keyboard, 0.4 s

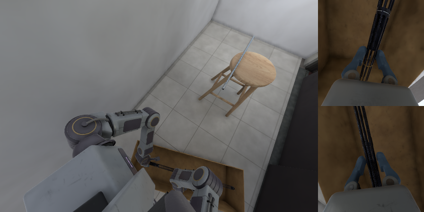R 208 868 -183, 53 84 8, -25 25 -94, 25. L -79 866 -103, 14 95 -29, -25 -25 -94, 22. Base. Camera 1027, 0 93 36, 100 0 0

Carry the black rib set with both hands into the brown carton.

R> f68 w1 x25 L> f67 x21
